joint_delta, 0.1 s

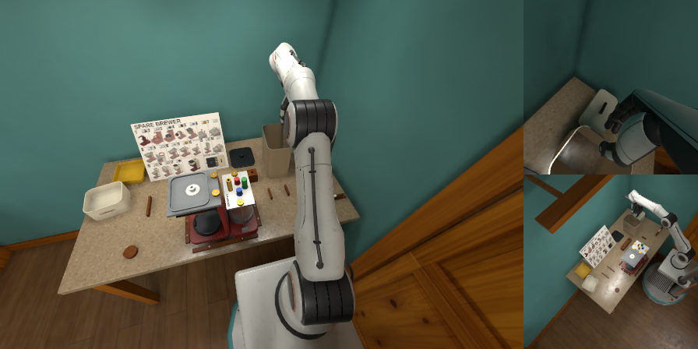R joints 10 45 53 -50 96 56, 758 -179 268, 0 28 -96, -3 -96 -28, 28, tips 22 42 177, 29 91 178, 6 92 178, -18 92 173, -39 95 155. Torso joints 515. Base. Camera 17 137 827, 62 -15 -77, -24 -97 0

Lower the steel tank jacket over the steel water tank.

R500501504502495504499t500499500i500500500m500500500r500500500l500501500
